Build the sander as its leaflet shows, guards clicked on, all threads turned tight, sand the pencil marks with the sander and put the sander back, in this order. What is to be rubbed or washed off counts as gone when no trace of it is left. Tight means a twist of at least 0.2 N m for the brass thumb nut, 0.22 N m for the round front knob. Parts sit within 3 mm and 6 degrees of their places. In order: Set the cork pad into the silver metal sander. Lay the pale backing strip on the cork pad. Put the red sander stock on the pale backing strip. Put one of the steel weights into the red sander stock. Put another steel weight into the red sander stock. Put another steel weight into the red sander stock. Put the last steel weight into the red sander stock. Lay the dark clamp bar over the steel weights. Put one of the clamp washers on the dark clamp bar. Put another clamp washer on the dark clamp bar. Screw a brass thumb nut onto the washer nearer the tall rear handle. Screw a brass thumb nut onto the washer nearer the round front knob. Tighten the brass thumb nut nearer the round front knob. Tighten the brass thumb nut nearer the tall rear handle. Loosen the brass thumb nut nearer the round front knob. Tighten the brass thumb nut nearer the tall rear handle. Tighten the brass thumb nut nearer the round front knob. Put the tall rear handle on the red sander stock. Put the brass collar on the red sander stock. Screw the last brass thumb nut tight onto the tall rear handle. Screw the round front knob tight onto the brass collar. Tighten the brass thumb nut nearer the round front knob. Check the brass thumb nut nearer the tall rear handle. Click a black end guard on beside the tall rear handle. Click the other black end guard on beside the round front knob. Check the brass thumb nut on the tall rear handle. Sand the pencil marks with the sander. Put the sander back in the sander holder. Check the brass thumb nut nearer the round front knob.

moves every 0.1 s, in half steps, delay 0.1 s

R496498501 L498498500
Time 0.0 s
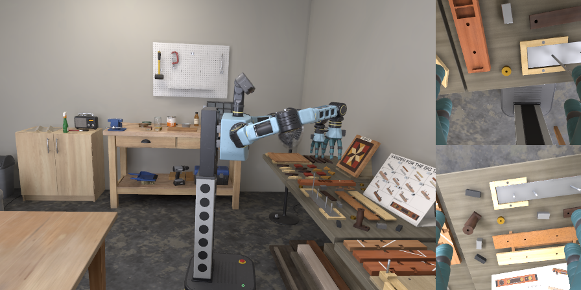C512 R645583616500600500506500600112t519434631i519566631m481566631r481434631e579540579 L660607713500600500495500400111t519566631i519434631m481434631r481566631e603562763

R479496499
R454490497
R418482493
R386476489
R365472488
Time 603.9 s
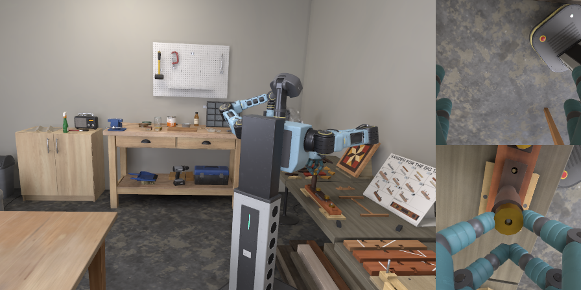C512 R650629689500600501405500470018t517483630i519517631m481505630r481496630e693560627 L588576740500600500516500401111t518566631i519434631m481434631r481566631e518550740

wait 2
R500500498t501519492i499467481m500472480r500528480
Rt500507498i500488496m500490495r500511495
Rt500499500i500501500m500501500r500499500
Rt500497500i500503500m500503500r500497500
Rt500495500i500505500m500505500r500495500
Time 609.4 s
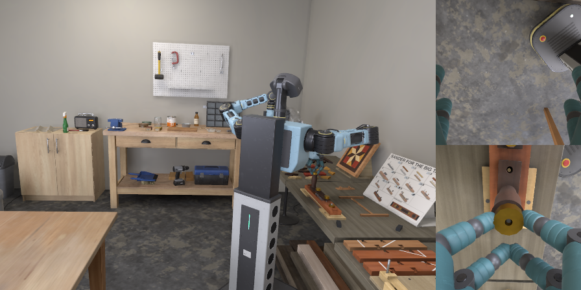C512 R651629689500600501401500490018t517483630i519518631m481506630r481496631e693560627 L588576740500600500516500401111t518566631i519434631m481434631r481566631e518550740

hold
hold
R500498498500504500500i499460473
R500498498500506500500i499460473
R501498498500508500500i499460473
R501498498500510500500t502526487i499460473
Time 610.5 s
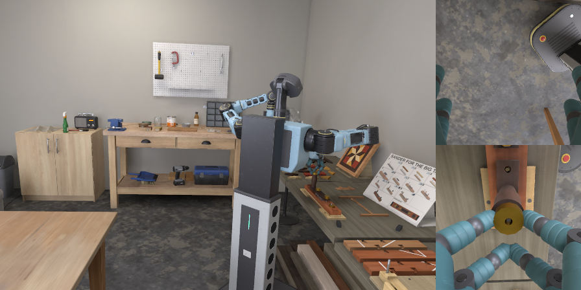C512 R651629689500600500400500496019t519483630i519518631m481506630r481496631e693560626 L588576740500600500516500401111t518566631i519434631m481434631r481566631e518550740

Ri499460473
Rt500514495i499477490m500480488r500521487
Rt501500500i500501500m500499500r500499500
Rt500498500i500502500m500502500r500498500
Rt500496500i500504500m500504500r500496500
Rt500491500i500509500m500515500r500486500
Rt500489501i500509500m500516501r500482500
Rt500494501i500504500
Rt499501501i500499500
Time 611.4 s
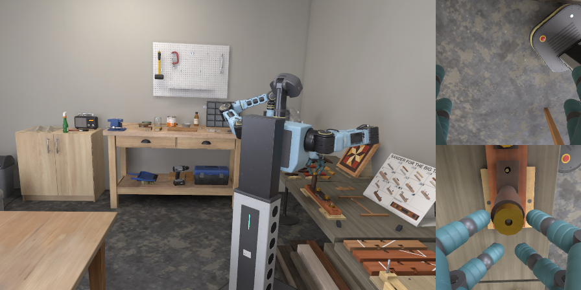C512 R651629689500600500400500496038t519472631i519527631m481520631r481482631e693560626 L588576740500600500516500401111t518566631i519434631m481434631r481566631e518550740

hold
Rm500502500r500498500
Rt500501500
hold
hold
R494498499500470500500
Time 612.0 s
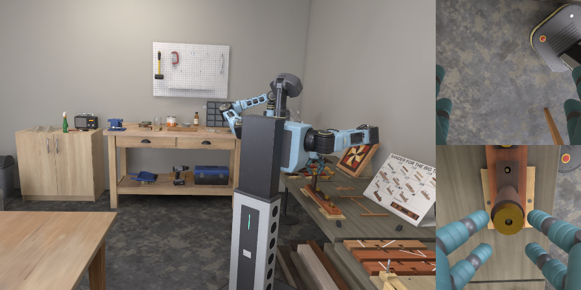C512 R651629689500600500400500496034t518475631i519525631m481525631r481475631e693560626 L588576740500600500516500401111t518566631i519434631m481434631r481566631e518550740

R489496499500440498500
R484496496500414498500
R484496494500404500500
R485498491500402500500e499496502
R487498489500406500500
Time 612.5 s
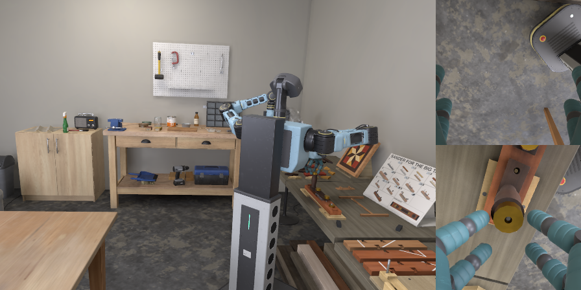C512 R648628689500600500415500448034t518475631i519525631m481525631r481475631e692561628 L588576740500600500516500401111t518566631i519434631m481434631r481566631e518550740

R491500490500432500500
hold
R497500497500484500500
hold
hold
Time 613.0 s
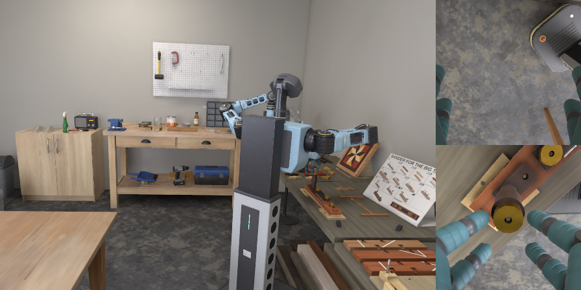C512 R647628688500600500434500425034t518475631i519525631m481525631r481475631e692560628 L588576740500600500516500401111t518566631i519434631m481434631r481566631e518550740

hold
Rt500506500i500495500m500494500r500505500
hold
Ri500495500m500494500r500505500
Rt500506500i500495500m500494500r500505500
Rt500506500i500495500m500494500r500505500
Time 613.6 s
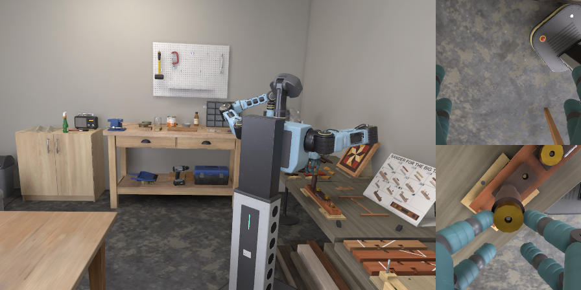C512 R647628688500600500434500424023t518481631i519520631m481519631r481480631e692560628 L588576740500600500516500401111t518566631i519434631m481434631r481566631e518550740

Rt500501500i500499500m500494500r500505500
Rm500494500r500505500
Rm500494500r500505500
Rm500494500r500505500
Rm500494500r500505500
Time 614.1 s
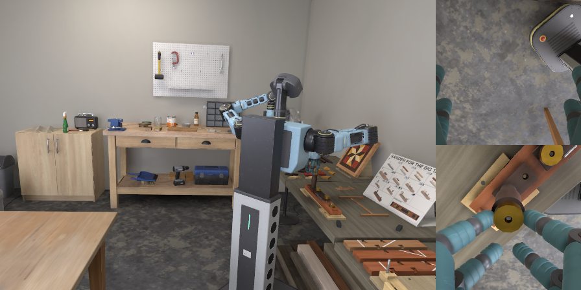C512 R647628688500600500434500424023t518481632i519520631m481510632r481487631e692560628 L588576740500600500516500401111t518566631i519434631m481434631r481566631e518550740

Rm500494500r500505500
Rr500505500
Rr500505500
Rt500507498i500491497m500491496r500508497
Rt500518492i500474489m500476485r500523486
Rt500527486i500462478m500464472r500534474
Rt500529484i500459474m500462468r500537470
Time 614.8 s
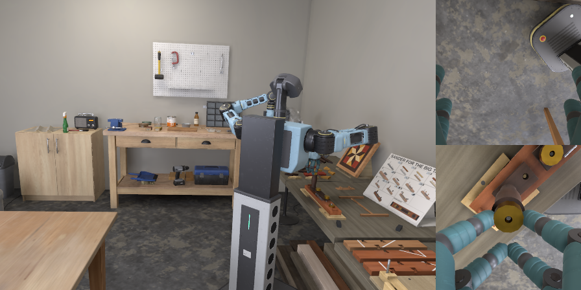C512 R647629688500600500434500424018t518484630i519518631m481504631r481494630e692560628 L589576740500600500516500401111t518566631i519434631m481434631r481566631e518550740

Ri500459473
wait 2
R500496498502504500500
R500496498502506500500
R500498498500508500500
R501498498500510500500
R501498498500510500500
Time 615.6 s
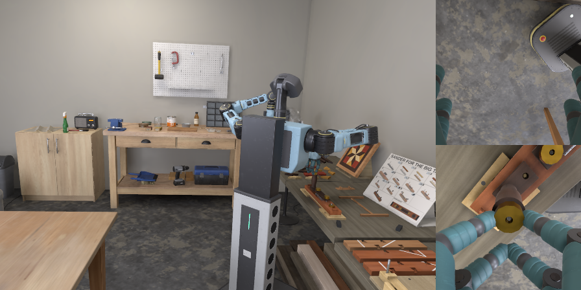C512 R647628688500600500432500427018t518484630i519518631m481504631r481494630e692560628 L589576740500600500516500401111t518566631i519434631m481434631r481566631e518550740

R501498498500512500500
R500498498500514500500
R502498500500516500500
hold
R500498498501510498500
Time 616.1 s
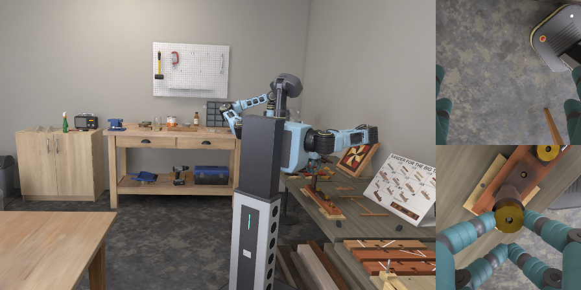C512 R648628689500600500426500433018t518484630i519518631m481504631r481494630e692560628 L589576740500600500516500401111t518566631i519434631m481434631r481566631e518550740

R500498498501508498500
R500498498500508500500
R500500498500498500500
hold
hold
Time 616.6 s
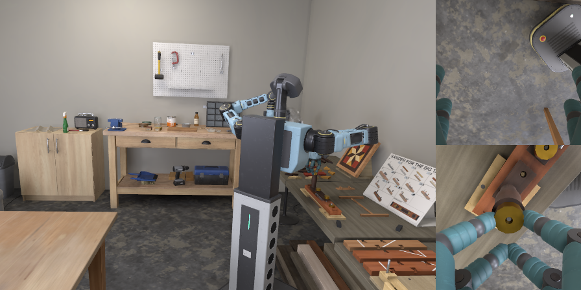C512 R648629689500600500425500434018t517484630i519518631m481504631r481494630e692560628 L589576740500600500516500401111t518566631i519434631m481434631r481566631e518550740

R500498498500500500500
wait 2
R500498498500504500500
R500498498500508500500
R500498498502510500500
R501498498502512500500
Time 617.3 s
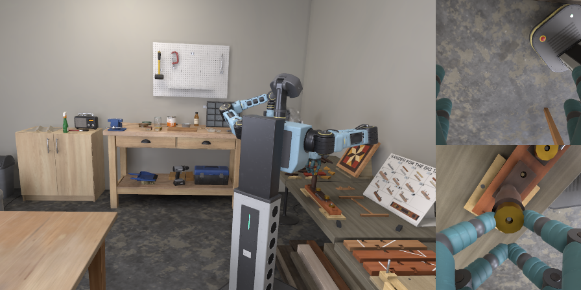C512 R648629689500600500425499434018t517484630i519518631m481504631r481494630e692560628 L589576740500600500516500401111t518566631i519434631m481434631r481566631e518550740

R502498500502512500500t502527486i499459473
R502500500500512500500i499459473
Ri499459473
R500500498i498459473
Ri498459473
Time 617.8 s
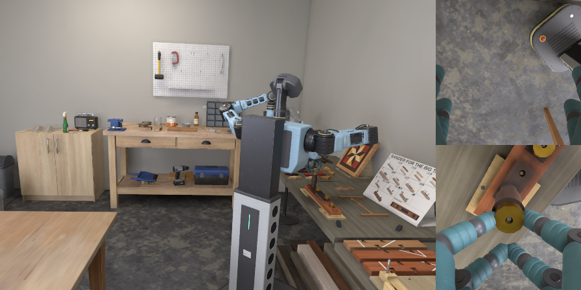C512 R648629689500600500421500439018t518484630i519518631m481504631r481494630e692561628 L588576740500600500516500401111t518566631i519434631m481434631r481566631e518550740

Ri498459473
Ri498459473
Ri498459473
Ri498459472
Ri498459472
Ri498459472
Ri498459472
Ri498459472
Ri498459472
Ri498459472
Ri498459472
Ri498459472
R499500496500498500500i498459472
R499500496500494500500i498459472
R499500496500490500500i498459472
R499500494500488500500i498459472
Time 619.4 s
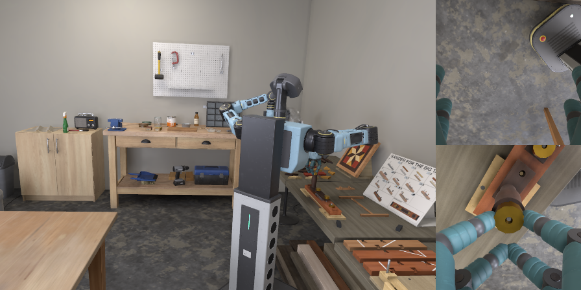C512 R648629689500600500423499436018t518484630i519518631m481504631r481494630e692561628 L588576740500600500516500401111t518566631i519434631m481434631r481566631e518550740

R497500495502486500500i498459472
R497500495502484500500i498459472
R497500495500482500500i498459472
R499500494500480500500i498459472
R499500494t500527486i498459472
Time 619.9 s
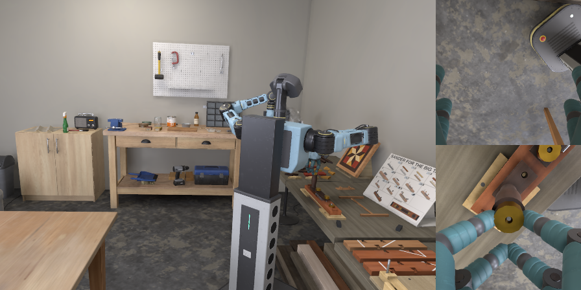C512 R647629688500600500431500428018t519484630i519518631m481504631r481494630e692561628 L588576740500600500516500401111t518566631i519434631m481434631r481566631e518550740

Ri498459472
R499500496500496500500i498459472
Ri498459472
Ri498459472
Ri498459472
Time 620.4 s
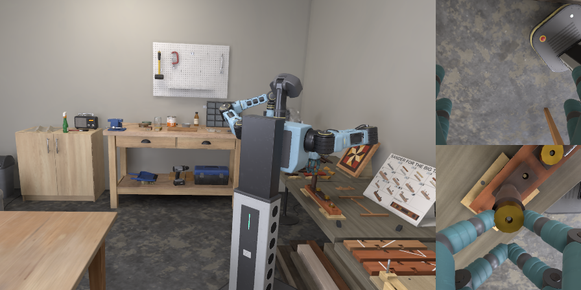C512 R647629688500600500434500425018t519484630i519518631m481504631r481494630e692561628 L588576740500600500516500401111t518566631i519434631m481434631r481566631e518550740

Ri498459472
Ri498459472
R501500496502498500500i498459472
R499500496502494500500i498459472
R499500496500492500500i498459472
Ri498459472
Ri498459472
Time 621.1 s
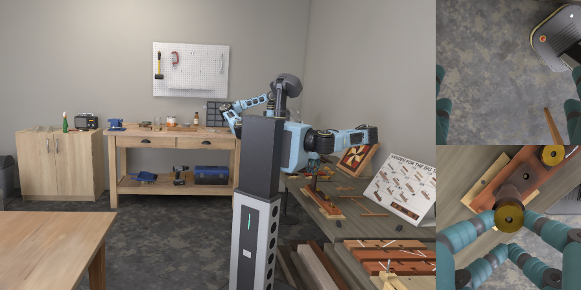C512 R647629688500600500436500423018t519484630i519518631m481504631r481494630e692561628 L588576740500600500516500401111t518566631i519434631m481434631r481566631e518550740

R501500496i498459472
Ri499459472
Ri499459472
Ri499459472
hold
R501500496502504500500
R501500498502506500500
R501500498500510500500
R501500498500512500500
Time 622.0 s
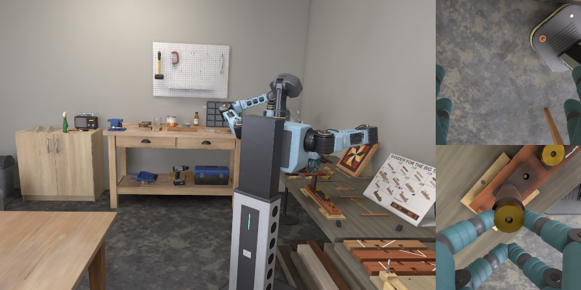C512 R647629688500600500435500424018t519484630i519518631m481504631r481494630e692561628 L588576740500600500516500401111t518566631i519434631m481434631r481566631e518550740

R501500498500516500500
R501500498500518500500
R502500500500518500500
R502500500500520500500
R504500499502522500500
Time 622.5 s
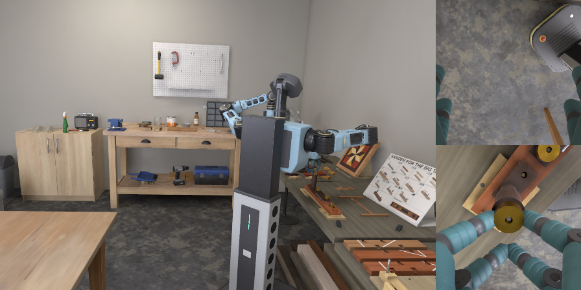C512 R648629689500600500427500432018t518484630i519518631m481504631r481494630e692561628 L588576740500600500516500401111t518566631i519434631m481434631r481566631e518550740

R504500499502520500500
hold
R501500498500508500500
hold
hold
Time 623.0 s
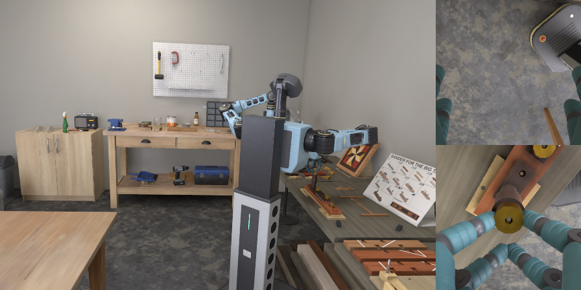C512 R648629689500600500421500438018t518484630i519518631m481504631r481494630e692561628 L588576740500600500516500401111t518566631i519434631m481434631r481566631e518550740

Rt501524488i499462475m500465472r500533474
Rt501511496i499481492m500482490r500517491
Rt500499500i500501500m500501500r500499500
Rt500498500i500503500m500503500r500497500
Rt500496500i500504500m500505500r500496500
Rt501490500i500510500m500517500r500484500
Rt501488500i500511500m500518500
Rt501494500i500505500r500487500
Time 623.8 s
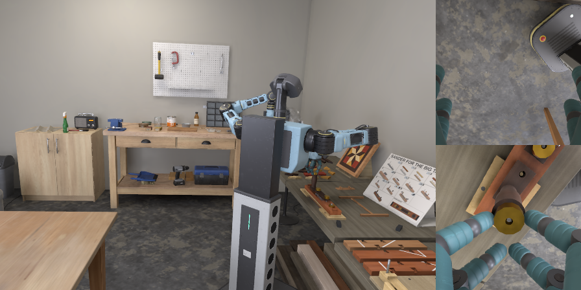C512 R648629689500600500421500439033t518476631i519525631m481513631r481485631e692561628 L589576740500600500516500401111t518566631i519434631m481434631r481566631e518550740

Rt500501500i500498500r500493500
hold
hold
hold
hold
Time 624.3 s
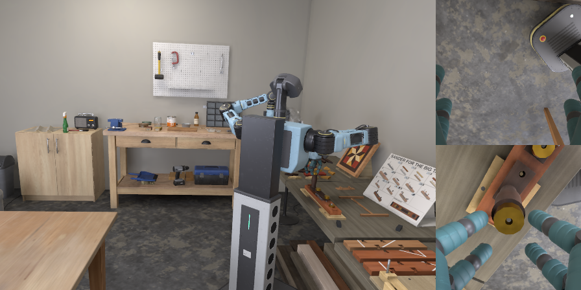C512 R648629689500600500421500439035t518474631i519525631m481525631r481475631e692561628 L588576740500600500516500401111t518566631i519434631m481434631r481566631e518550740

R500490498t500492500i500509500m500509500r500491500
R500482498t500487500i500513500m500514500r500486500
R500468498
R505460497
R528460489
R561464481
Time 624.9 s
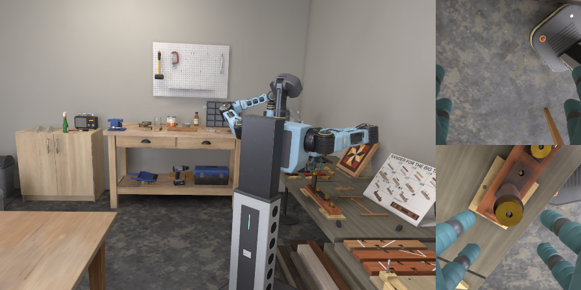C512 R649623688500600500421500439059t518462631i519537631m481538631r481462631e693559626 L588576740500600500516500401111t518566631i519434631m481434631r481566631e518550740

R598466472i500501500
R619468466e522488414
R614470468e518492421
R592476473
R555484482
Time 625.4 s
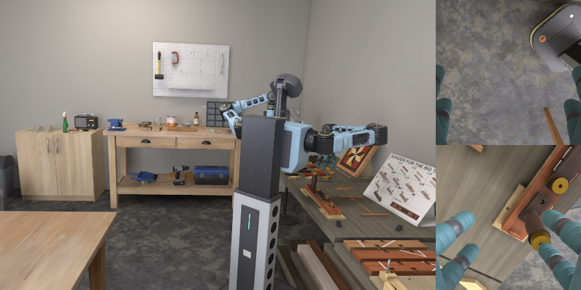C512 R669617683499600500421500439060t518462631i519538631m481538631r481462631e697557612 L589576740500600500516500401111t518566631i519434631m481434631r481566631e518550740

R529492491
hold
hold
hold
hold
B502502500
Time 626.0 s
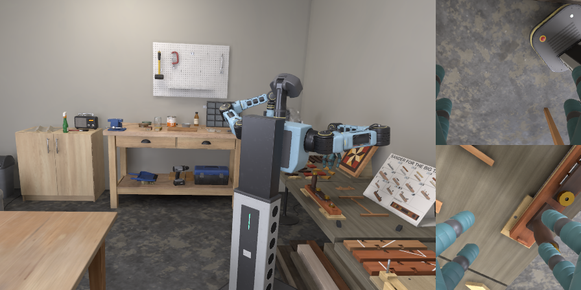C512 R673616682500600500421500439060t518462631i519538631m481538631r481462631e697557609 L589576740500600500516500401111t518566631i519434631m481434631r481566631e518550740

B509509500
B519520500
B529530500
B536537500
B541542500
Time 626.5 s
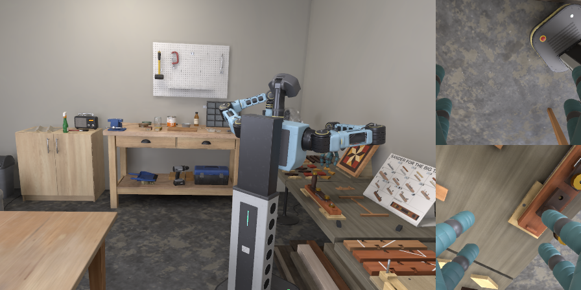C512 R671616697500600500421500439060t518462631i519538631m481538631r481462631e695557626 L587576755500600500516500401111t518566631i519434631m481434631r481566631e516550756

B544544500
B544544500
B540541500
B534535500
B526527500
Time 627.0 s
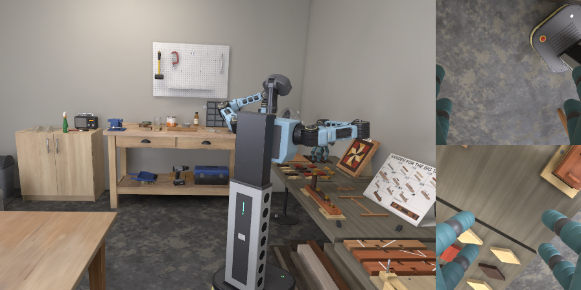C512 R668616729500600500421500439060t518462631i519538631m481538631r481462631e693557655 L584577786500600500516500401111t518566631i519434631m481434631r481566631e513550786

B517517500
hold
hold
hold
hold
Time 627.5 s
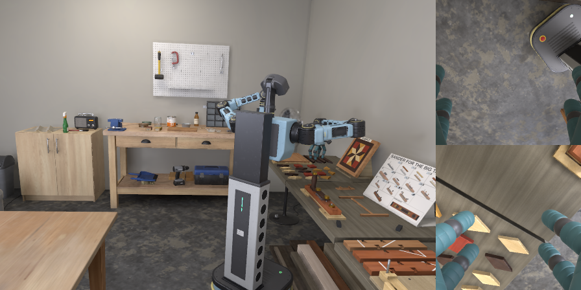C512 R668616733500600500421500439060t518462631i519538631m481538631r481462631e692557661 L584576790500600501515501401111t518566631i519434631m481434631r481566631e513550792

hold
hold
hold
hold
R505500495502502500500
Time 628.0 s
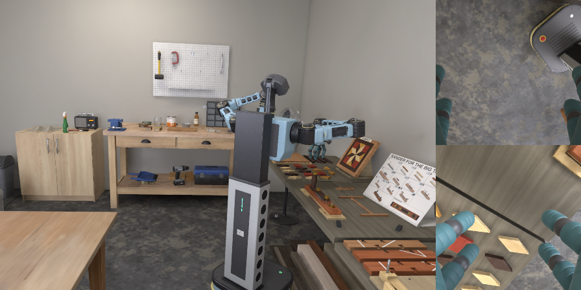C512 R668616734500600500421500439060t518462631i519538631m481538631r481462631e692557661 L584576792500600500516500401111t518566631i519434631m481434631r481566631e513550792

R528506495506516501500
R558512494513534501500
R598520488521560501500
R632526484527578502500
R654532481533590500500
